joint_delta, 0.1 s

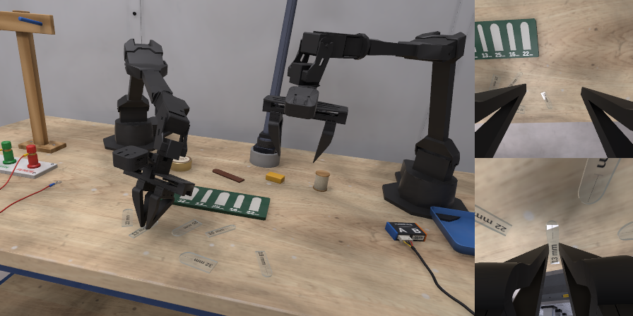R joints 45 44 61 -23 63 63, 525 -104 837, 40 -8 -91, 17 99 -2, 12. L joints 44 20 71 2 90 46, 385 150 985, -3 -2 -100, -4 100 -2, 66. Camera 984 223 1194, -89 -29 -36, -33 94 7

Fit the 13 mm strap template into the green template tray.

R547419641454437553494
